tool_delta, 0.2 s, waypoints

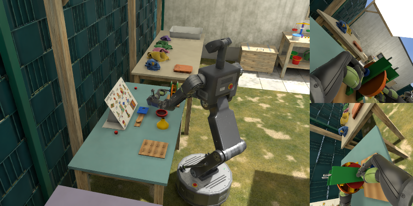R 252 1168 2139, -98 4 17, 17 50 85, 0, tips 11 53 120, 21 40 121, 7 57 127, -10 40 63, -21 39 57. L 150 1171 2157, 97 -4 25, 25 6 -97, 0, tips 21 -44 80, 17 -48 125, 6 -44 75, -10 -40 67, -22 -38 60. Base. Camera 1282, 1 52 86, 100 -2 0

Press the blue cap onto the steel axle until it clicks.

R501499501500500500500t510531479i497491494m497473484r500500497l501501497 L500500500t500500500i499500501m500500501r500500500l500500501 B500500500
